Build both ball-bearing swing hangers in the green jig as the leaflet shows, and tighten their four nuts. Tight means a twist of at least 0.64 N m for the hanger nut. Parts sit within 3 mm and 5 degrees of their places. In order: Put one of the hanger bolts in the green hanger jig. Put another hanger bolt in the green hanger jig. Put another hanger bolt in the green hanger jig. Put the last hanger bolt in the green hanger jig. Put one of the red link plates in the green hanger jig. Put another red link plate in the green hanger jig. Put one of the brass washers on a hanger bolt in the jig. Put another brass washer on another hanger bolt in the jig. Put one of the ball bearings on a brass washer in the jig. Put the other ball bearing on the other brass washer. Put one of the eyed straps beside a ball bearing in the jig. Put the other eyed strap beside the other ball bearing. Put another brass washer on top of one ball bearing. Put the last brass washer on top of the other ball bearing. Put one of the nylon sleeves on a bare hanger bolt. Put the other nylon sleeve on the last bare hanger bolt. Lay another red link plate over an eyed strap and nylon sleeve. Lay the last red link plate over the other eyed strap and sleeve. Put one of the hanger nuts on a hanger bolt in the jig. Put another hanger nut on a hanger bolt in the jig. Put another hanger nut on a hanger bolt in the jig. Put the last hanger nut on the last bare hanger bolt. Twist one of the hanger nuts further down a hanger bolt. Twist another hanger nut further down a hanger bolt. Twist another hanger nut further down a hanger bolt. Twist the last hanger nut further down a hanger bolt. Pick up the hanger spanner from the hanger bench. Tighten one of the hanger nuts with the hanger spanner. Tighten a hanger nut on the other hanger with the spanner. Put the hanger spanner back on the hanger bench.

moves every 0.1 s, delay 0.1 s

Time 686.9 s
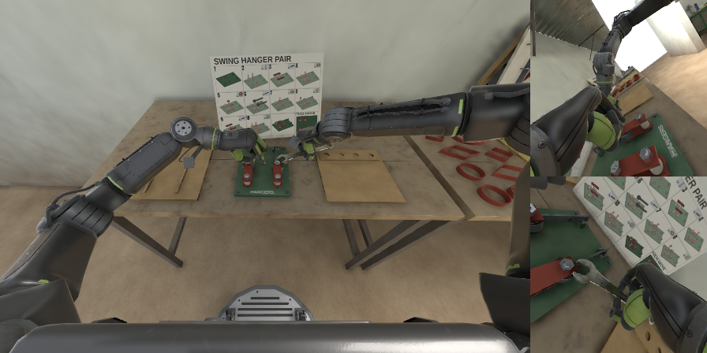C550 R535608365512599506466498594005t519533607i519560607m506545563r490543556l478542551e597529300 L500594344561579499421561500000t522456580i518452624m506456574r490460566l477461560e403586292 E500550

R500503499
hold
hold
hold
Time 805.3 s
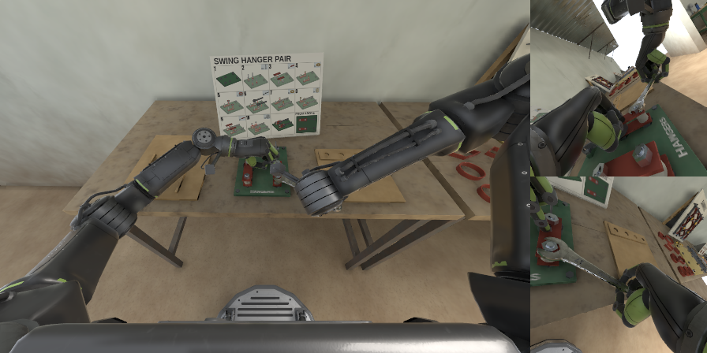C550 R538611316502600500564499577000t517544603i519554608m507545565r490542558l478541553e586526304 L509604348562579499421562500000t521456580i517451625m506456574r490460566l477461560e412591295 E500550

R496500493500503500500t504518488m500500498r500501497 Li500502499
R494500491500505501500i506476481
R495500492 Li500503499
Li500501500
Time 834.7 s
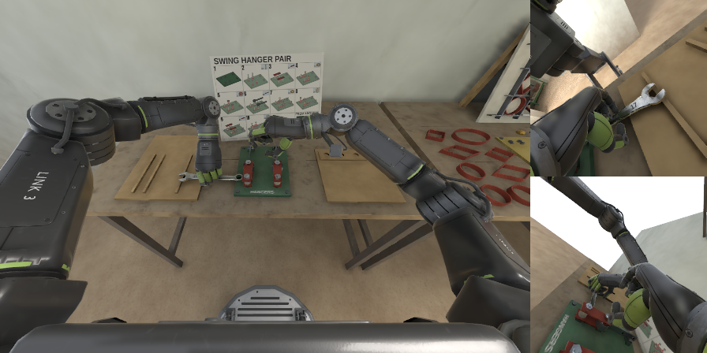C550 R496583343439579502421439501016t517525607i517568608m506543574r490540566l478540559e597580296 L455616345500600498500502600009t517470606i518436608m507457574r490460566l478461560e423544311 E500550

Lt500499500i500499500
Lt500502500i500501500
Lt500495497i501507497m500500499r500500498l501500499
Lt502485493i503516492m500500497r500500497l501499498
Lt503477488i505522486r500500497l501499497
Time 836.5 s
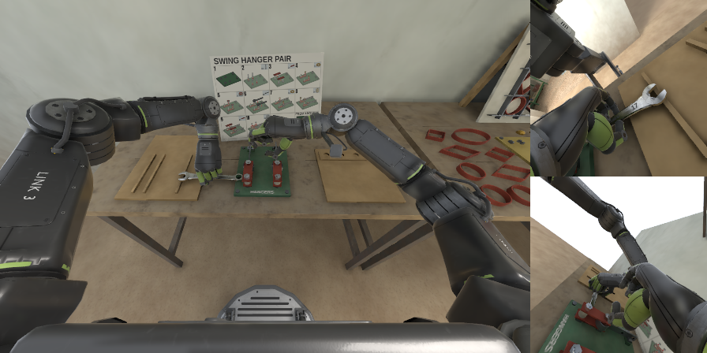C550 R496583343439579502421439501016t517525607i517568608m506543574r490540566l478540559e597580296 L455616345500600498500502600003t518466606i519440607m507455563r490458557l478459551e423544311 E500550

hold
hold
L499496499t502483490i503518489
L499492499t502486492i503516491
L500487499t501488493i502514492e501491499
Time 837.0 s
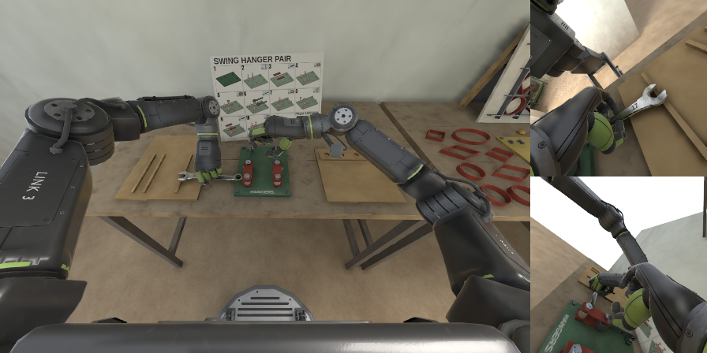C550 R496584343439579501421439501016t517525607i517568608m506543574r490540566l478540559e597580296 L455615345500600498500502600004t518466606i519440607m507455563r490458556l478459551e422543311 E500550

L500483498t501489494i502513493
L500478499t501490495i502512494
L500476499r500499500
L500477499t501492496i502510494
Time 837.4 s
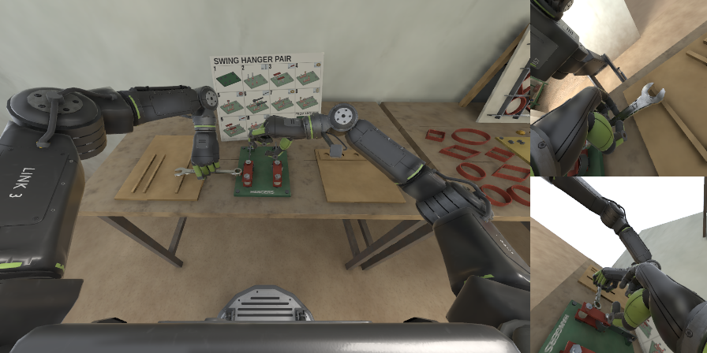C550 R496583343439579502421439501016t517525607i517568608m506543574r490540566l478540559e597580296 L455606345500600498500502600003t518467607i518442607m507455563r490457556l478459551e422538310 E500550

L500479499t501494496i501505497
L500487499t500497497i500502499m500501502r500501501l501500501
L500494499t500498498i500501500m500501504r500501503l501501503
Lm500501504r500502504
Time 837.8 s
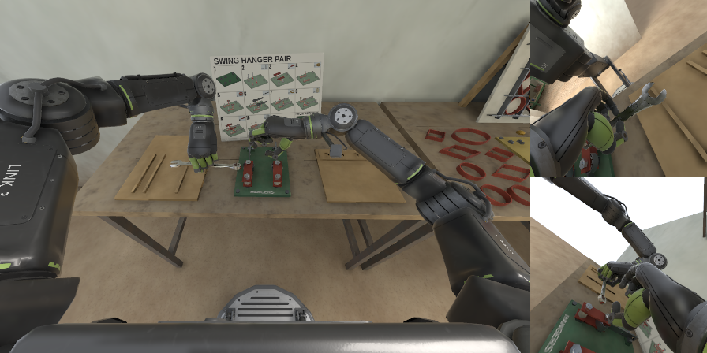C550 R496584343439579502421439501016t517525607i517568608m506543574r490540566l478540559e597580296 L455601345500600498500502600003t518467607i518441607m507456565r490458558l479459552e421536310 E500550

Lm500501504l500501503
L500501499r500501502
L500511498e503504502
L500521498e504509503
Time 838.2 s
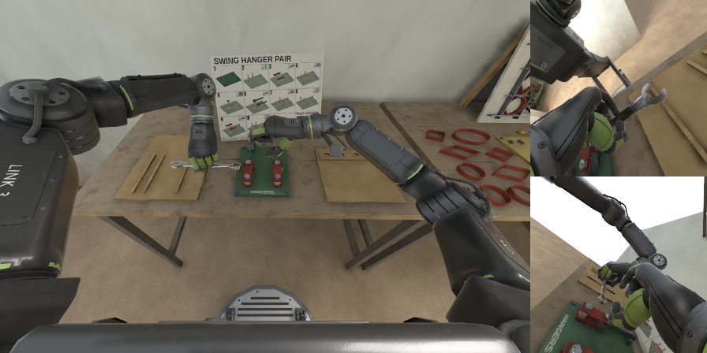C550 R496584343439579502421439501016t517525607i517568608m506543574r490540566l478540559e597580296 L455603345500600498500502600003t518467607i518441607m507457568r490459561l478460554e421537310 E500550

L500524499e504512503
L499522500
L500516499
L500510498
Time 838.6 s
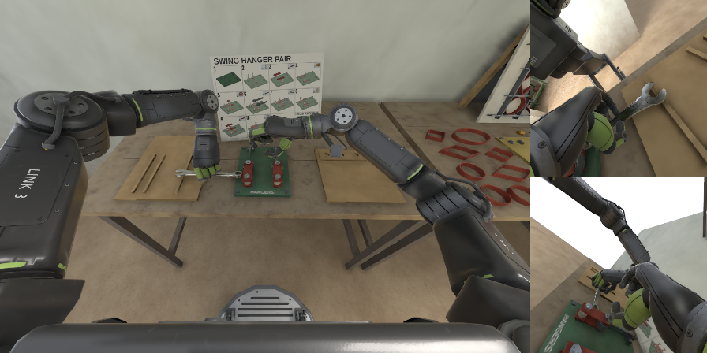C550 R496584343439579502421439501016t517525607i517568608m506543574r490540566l478540559e598580296 L455614345500600498500502600003t518467607i518441607m507457568r490459561l478460555e422542311 E500550

L500506499
L500506499i500502500l500500501
L500505499t500499500i500501499l500500501
Lt500502501i500501499l500500499
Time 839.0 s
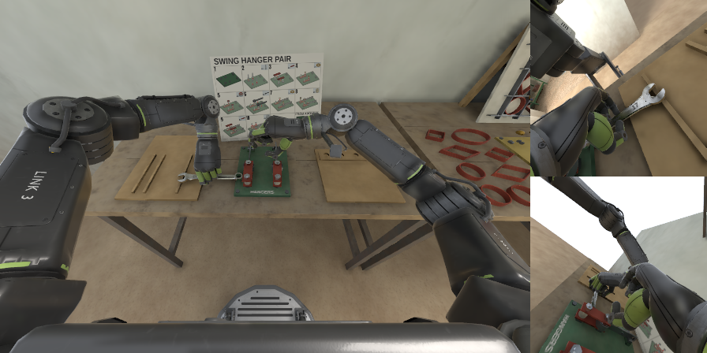C550 R496584343439579502421439501016t517525607i517568608m506543574r490540566l478540559e597580296 L455615345500600498500502600003t518466605i518439608m507457568r490459561l478460555e423543311 E500550

Lt500505502i500499499l500500499
Lt500507502i500497499
Lt499508501i499493499m500500503r500500502l500500502
Lt499505500i499493500m500500504r500501503l501501503
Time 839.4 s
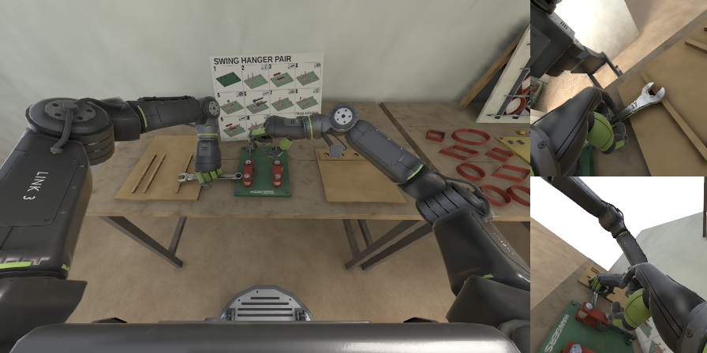C550 R496584343439579501421439501016t517525607i517568608m506543574r490540566l478540559e597580296 L455616345500600498500502600014t517474607i517434607m507457570r490459562l478460555e423544311 E500550

R500499498 Lt499502499i499496500m500500505r500501504
Li500499501r500500502l501501503
Lt500499500r500500502
hold
Ll500500501
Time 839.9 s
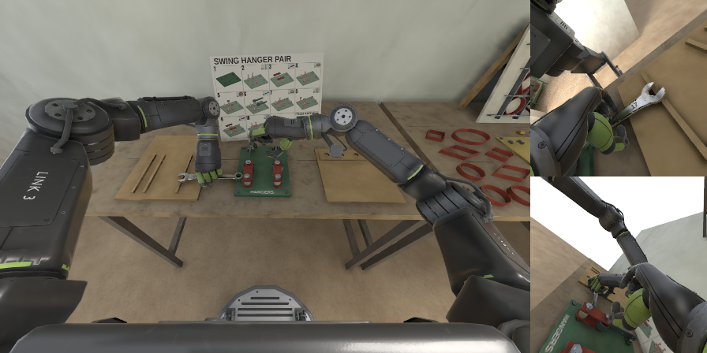C550 R496584343439579502421439501016t517525607i517568608m506543574r490540566l478540559e598580296 L455616345500600498500502600015t517475607i517431608m507457574r490460565l479461559e423544311 E500550

Lr500500501
L500499499500499500500
L499499499499498500500
L499499499497497500500
L499499499496496500500
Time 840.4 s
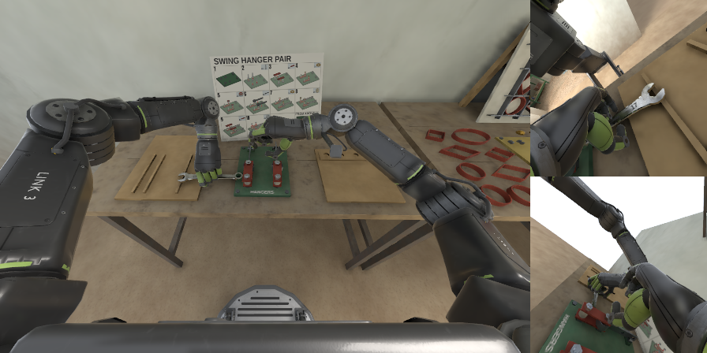C550 R496584343439579502421439501016t517525607i517568608m506543574r490540566l478540559e598580296 L454616345500600495497505600015t517474607i517431608m507457574r490460566l479461559e423545311 E500550

L499500499497497500500
hold
L500499499
Lt500495500i500505500
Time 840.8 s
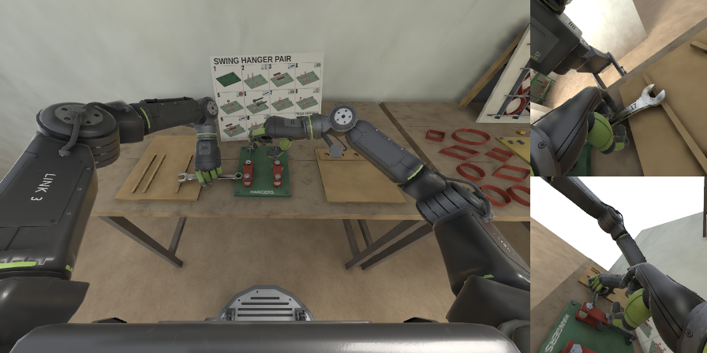C550 R496584343439579502421439501016t517525607i517568608m506543574r490540566l478540559e598580296 L454616345500600493495507600015t517474607i517431608m507457574r490460566l479461559e424546312 E500550

hold
Li501505500
Li501505500
Li501505500
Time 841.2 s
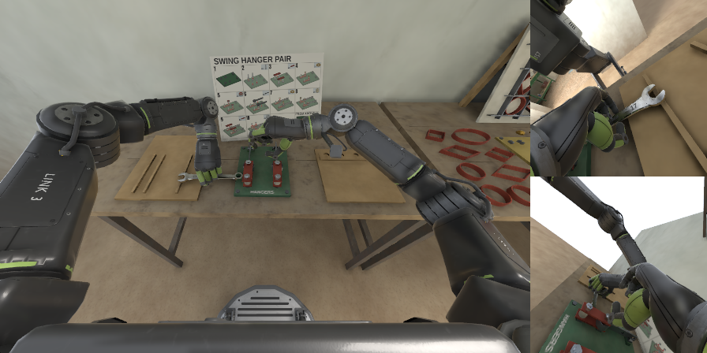C550 R496584343439579502421439501016t517525607i517568608m506543574r490540566l478540559e598580296 L454616345500600493495507600007t517470607i518437608m507457574r490460566l479461559e424546312 E500550

Lt500499500i500505500
Lt501502499i500501499
Lt501492496i501508495m500500499r500500498l500499499
Lt502483490i503516489m500500497r500500497l501500497
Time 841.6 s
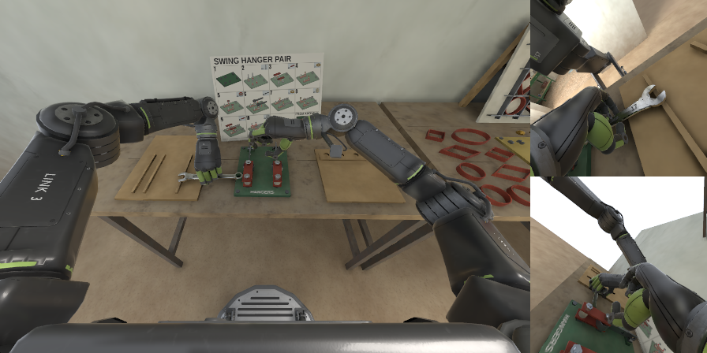C550 R496584343439579502421439501016t517525607i517568608m506543574r490540566l478540559e598580296 L454616345500600493495507600006t517470606i518440608m507457574r490460566l479461559e424546312 E500550

Lt503476487i505520486
Lt503479488m500500497r500500497l501499497
Lt503478488i503521486m500500497r500500497l501500497
Lt503479489m500500497
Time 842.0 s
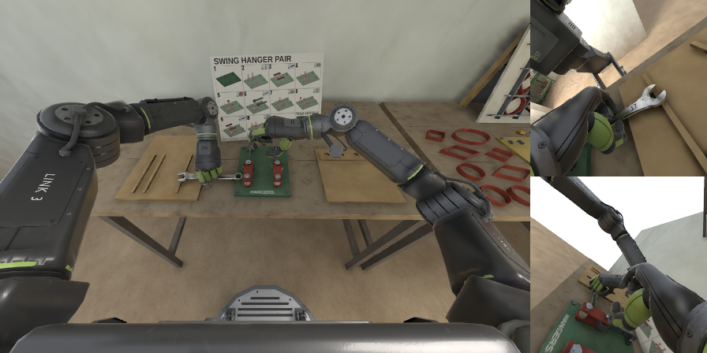C550 R496584343439579501421439501016t517525607i517568608m506543574r490540566l478540559e598580296 L454616345500600493495507600003t518467605i518441607m507457570r490460562l479460555e424546312 E500550

Lm500500497r500500497l500500498
Lt503479488i505522486m500500497l500500498
hold
Lt503479487m500500497r500499498l500499498
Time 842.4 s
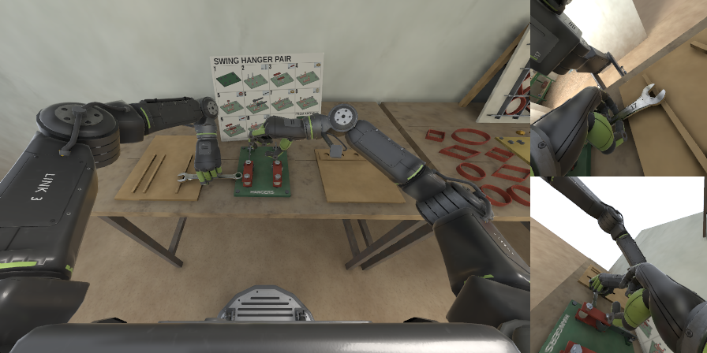C550 R496584343439579502421439501016t517525607i517568608m506543574r490540566l478540559e598580296 L454616345500600493495507600003t518466606i518441608m507456566r490460559l479461553e424546312 E500550

L500498499t503480488i505521486
L500495499t502484491i504518489m500499498r500499498
L500492499t501486492i503516491m500499498r499499498l500499499
L500487499t501487493i503514492
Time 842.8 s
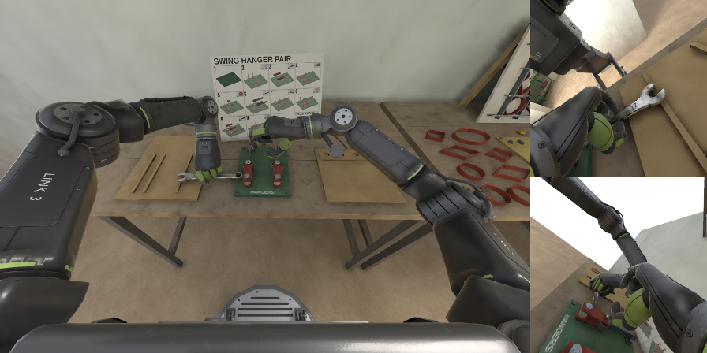C550 R496584343439579501421439501016t517525607i517568608m506543574r490540566l478540559e598580296 L454615345500600493495507600003t518467606i518441608m507456563r490459557l479459551e424545311 E500550

L500483499t501489494i503513493m500499499r499499499l500499499
L500479499t501490495i502513493r500498499e501488499
L500477498i501512493e501487499
L500476498t502491495e500488498
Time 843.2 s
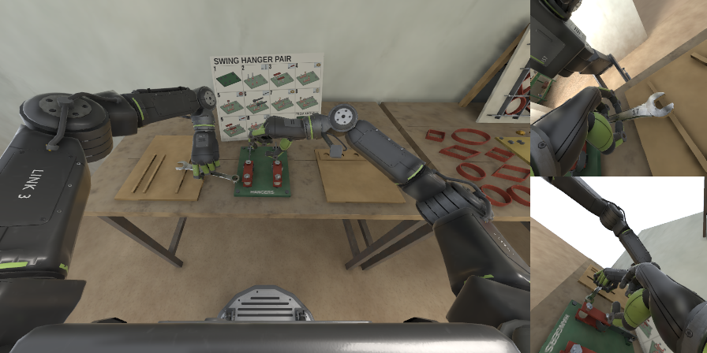C550 R496584343439579501421439501016t517525607i517568608m506543574r490540566l478540559e598580296 L454605345500600493495507600004t516467606i520440608m507455562r490457556l478458551e423540311 E500550

L500479499t503491496e501491499
L500486499i501511494
hold
Lt501491495
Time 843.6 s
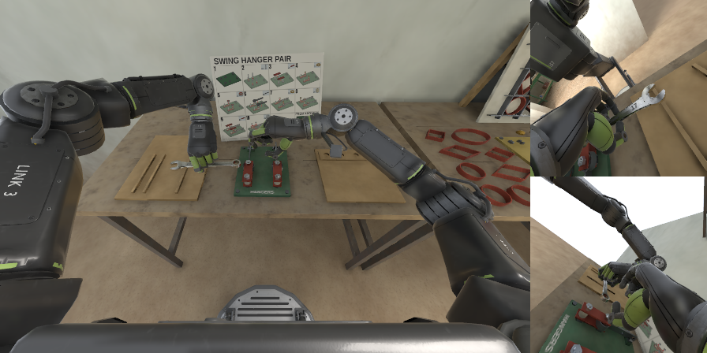C550 R496584343439579502421439501016t517525607i517568608m506543574r490540566l478540559e598580296 L454601345500600493495507600004t518467607i518440608m507455562r490457556l478458550e422537310 E500550

hold
hold
Rt513507502i500508503m500500506r500500501
Rt536524500i500531510m498511531r500500517l501499506
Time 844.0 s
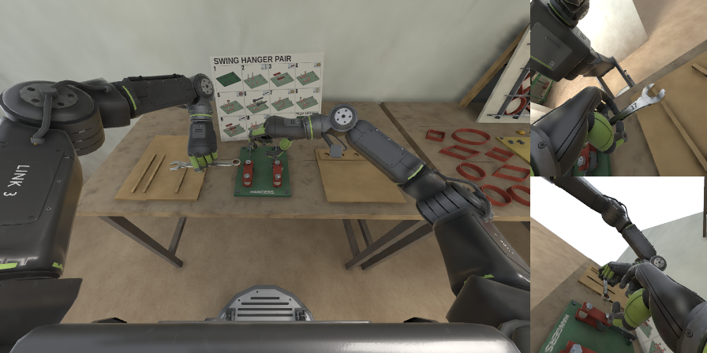C550 R496584343439579501421439501015t519526607i517570608m506543575r490540566l478540559e598580296 L454601345500600493495507600004t518467606i518440608m507455562r490457556l478458550e422537310 E500550

Rt547543490i502555503m497553551r496527548l497507530
Rt537556475i506564486m498597530r492578547l487541544
Rt508558466i508540485m500599497r493598518l480578523
Rt491542472i508517489r496577489l483571501
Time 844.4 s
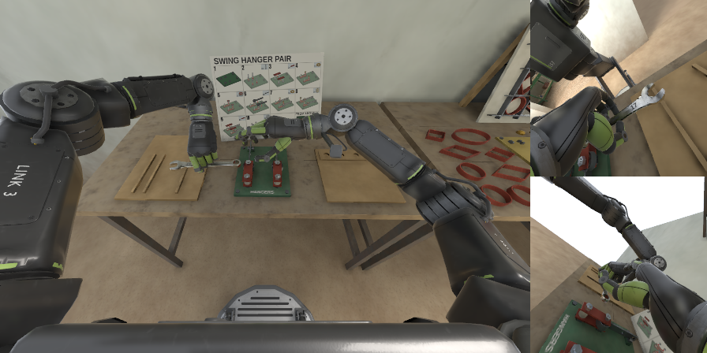C550 R496584343439579501421439501037t570582588i522637604m503630620r483606620l465575605e598580296 L454601345500600493495507600004t518467606i518440608m507455562r490457556l478458550e423537310 E500550

Rt489522484i505506494m501514491r500534482l493537490
Rt494504498i499494506m500493505r500511490l498510493
Rt498486510i492465523m499454520r501483510l500495504
Rt490470515i490430528m500413500r504430514l507462511
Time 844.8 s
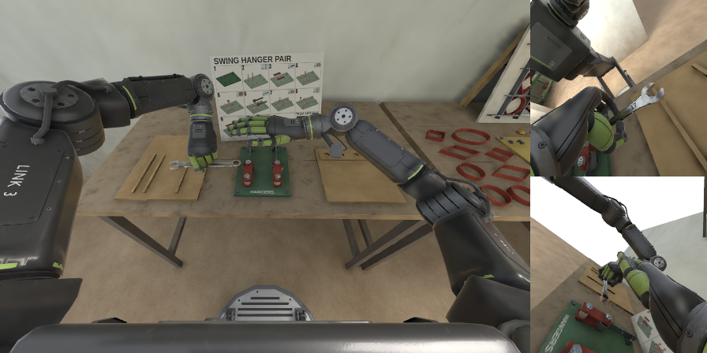C550 R496584343439579502421439501018t557600577i523631609m504636616r483638603l459614593e598580296 L454601345500600493495507600004t518467606i518440608m507455562r490457556l478458550e423537310 E500550

Rt478458510i494420516m502408464r507403482l516429492
Rt468455498i499444503m503440454r506422455l517433467
Rt474468494i501474497r504466451l518465457
Rt486482495l508493475
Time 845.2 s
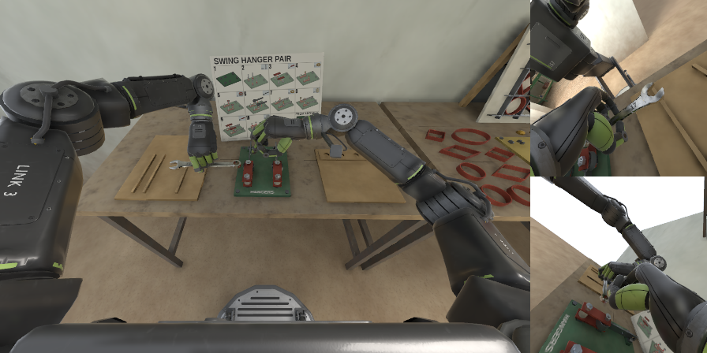C550 R496584343439579502421439501000t528551584i517554626m506544581r490540575l478539571e598580296 L454601345500600493495507600004t518467606i518440608m507455562r490457556l478458550e423537310 E500550

Rt495494498m500499494l501499491
R500500499t497497498i500494498m500500495r500500497l501500496 L500498499500499499500
R500508499l500500497 L501496502500497497500t500492496
R500517499r500500499 L502495505501493494500
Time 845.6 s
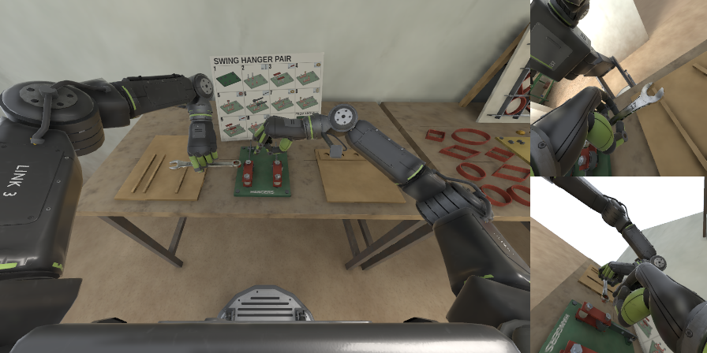C550 R496585343439579502421439501000t522545581i517549625m506543575r490540566l478539560e598581296 L455601346502600493493507599004t518467606i518440608m507455562r490457556l478458550e422538310 E500550

R499521499i500499500 L505496511501485495500
R499518499 L508499517500477498500
R500511499 L510501521500473500500
L509500522501471501500
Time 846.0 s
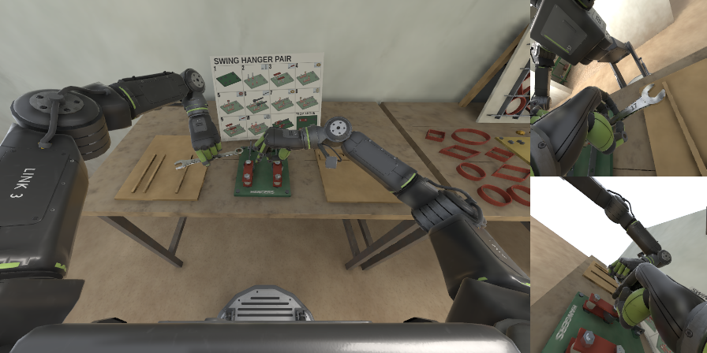C550 R496593343439579502421439501000t521544580i517548625m506544575r490540566l478538560e597585294 L459601354508600496458507590005t518468606i518441608m507455562r490457556l478458550e423542311 E500550

L507500521501470500500
L505500520501470500500
L502500518500470500500e491511499
L501500516501470500500e482511496
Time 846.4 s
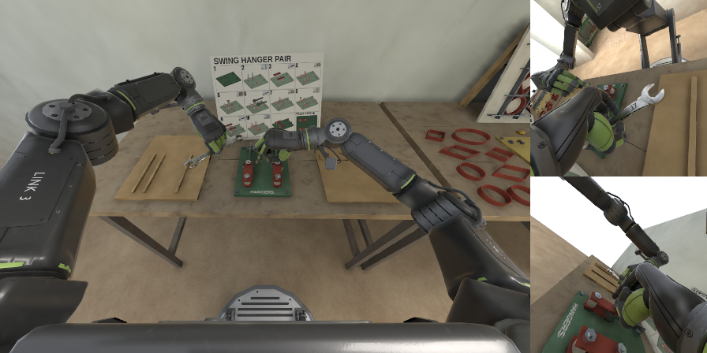C550 R496593343439579502421439501000t521544580i517548625m506544575r490540566l478538560e597585294 L461601363509600500422507562005t518468606i518441608m507455562r490457556l478458550e422545311 E500550

L499501514501470500500e476510492
L499499512501471500500e475508490
L498500509501471500500e473503488
L497499507501470499500e471496485
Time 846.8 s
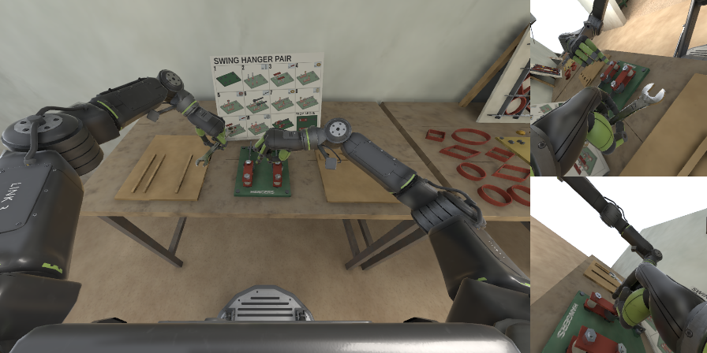C550 R496593343439579502421439501000t521544580i517548625m506544575r490540566l478538560e597585294 L460602369507600504404506528005t518468606i518441608m507455562r490457556l478458550e411548306 E500550

L496500505501470499500
L497500503501470500500
L497500500500470500500
L497499498500469500500e479485483
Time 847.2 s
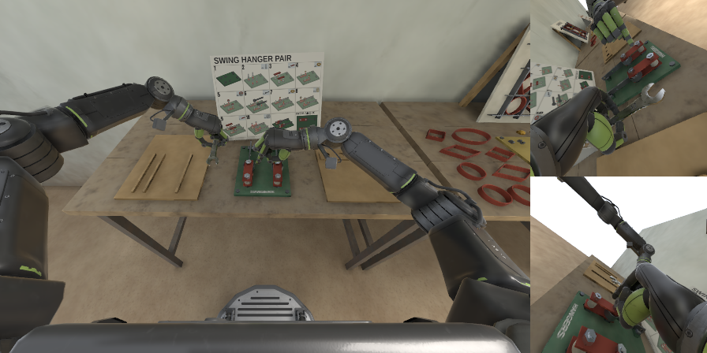C550 R496593343439579502421439501000t521544580i517548625m506544575r490540566l478538560e597585294 L458603371504600507403506476005t518468606i518441608m507455562r490457556l478458550e399545299 E500550

L499500495501470500500
L500500493501471500500
L501500492500472500500e496472490
L502499491500472500500e506461494
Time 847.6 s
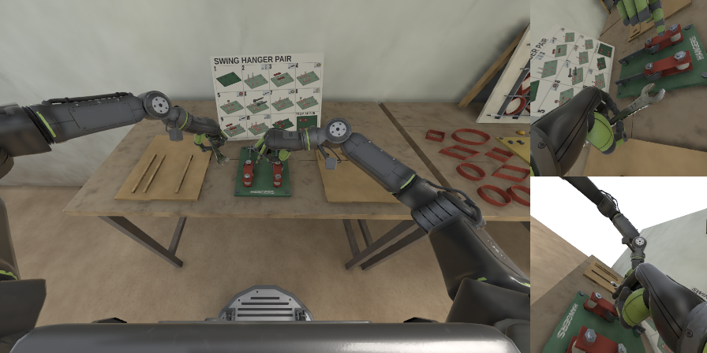C550 R496593343439579502421439501000t521544580i517548625m506544575r490540566l478538560e597585294 L458604369501600509419506442005t518468606i518441608m507455562r490457556l478458550e394535293 E500550

L503500491500476500500e514458497
L503500490500480500500e516465499
L503500490500481500500e512478499
L504500490500481500500e504494500
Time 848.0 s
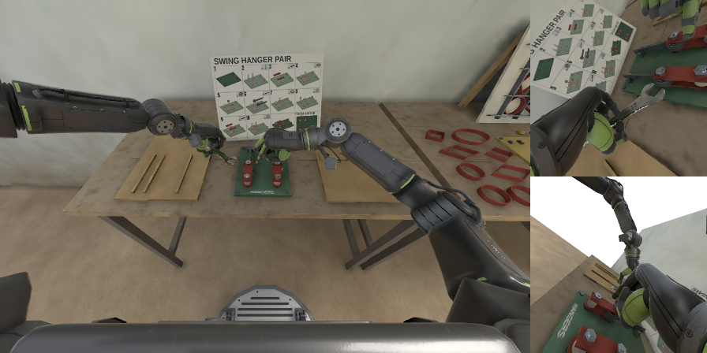C550 R496593343439579502421439501000t521544580i517548625m506544575r490540566l478538560e597585294 L458604364497600509444506417005t518468606i518441608m507455562r490457556l478458550e399520292 E500550

L504500489500480500500e495511501
L504500491501480500500e492518502
L502504494501485500500e495517504
L501505496500492500500e497511503
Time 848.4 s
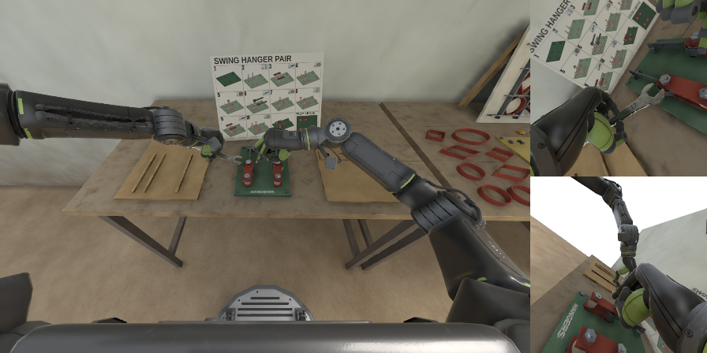C550 R496593343439579502421439501000t521544580i517548625m506544575r490540566l478538560e597585294 L460606361495600509466506406005t518468606i518441608m507455562r490457556l478458550e396526293 E500550

L501502498500497500500e500505502
L501500498e501501501
hold
hold
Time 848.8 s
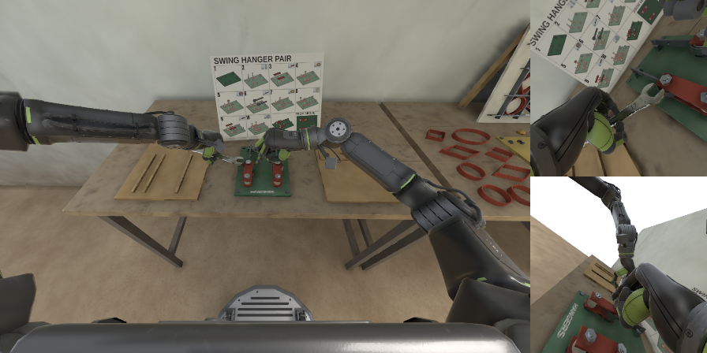C550 R496593343439579502421439501000t521544580i517548625m506544575r490540566l478538560e597585294 L460607361495600509467506406005t518468606i518441608m507455562r490457556l478458550e396527293 E500550

hold
L504501500500499500500
L507503500501498500500t499492496e503509506
L507504499e500512505
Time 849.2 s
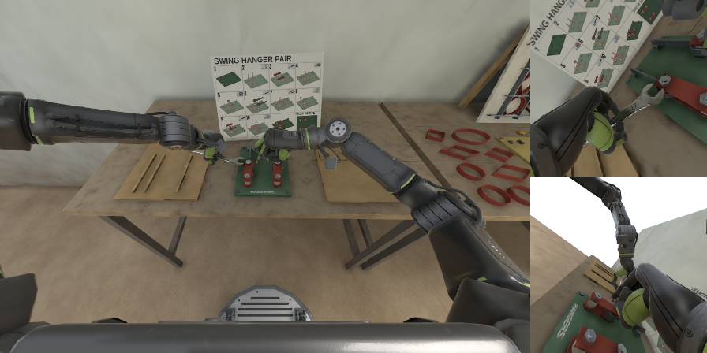C550 R496593343439579502421439501000t521544580i517548625m506544575r490540566l478538560e597585294 L461607361495599509469507405005t517467606i518441608m507455562r490457556l478458550e397529294 E500550

L503504498e499511503
L501502499
L500500499
hold
